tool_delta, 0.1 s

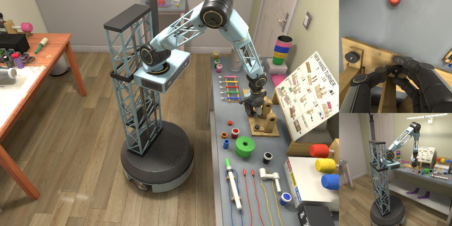R 477 1082 1076, 17 98 6, -24 -2 97, 21, tips 0 -21 174, 30 3 172, 0 23 178, -30 3 172. Base. Camera 1132, -2 70 71, 100 3 0

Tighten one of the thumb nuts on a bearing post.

R501502500506500528486t500523490i500498499m500478493r500497499 B500500500
